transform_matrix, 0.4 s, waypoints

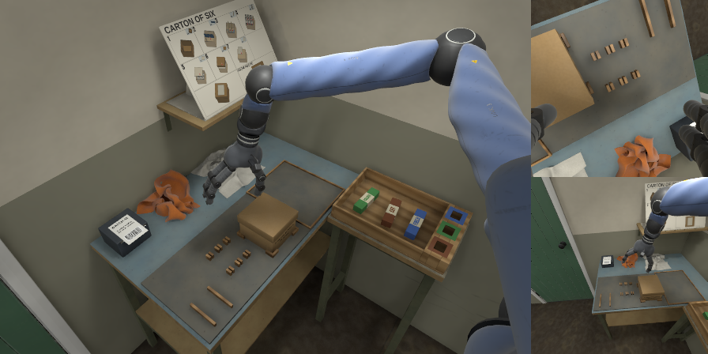R 815 -190 244, 5 27 -96, 20 94 27, 140, tips 0 -82 177, 15 81 179, -15 81 178. Base. Camera 147 194 988, 60 -45 -67, -60 -80 0
matrix: -0.979 0.198 0.051 0.815 0.204 0.941 0.269 -0.190 0.005 0.274 -0.962 0.244; gripper: 0.140; thumb: 0.000 -0.082 0.177; index: 0.015 0.081 0.179; middle: -0.015 0.081 0.178
base: 0.000 0.000 0.000

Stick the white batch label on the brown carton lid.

matrix: -0.843 0.460 0.279 0.861 0.538 0.723 0.434 -0.103 -0.003 0.516 -0.857 0.246; gripper: 0.111; thumb: 0.000 -0.070 0.176; index: 0.015 0.062 0.178; middle: -0.015 0.061 0.178
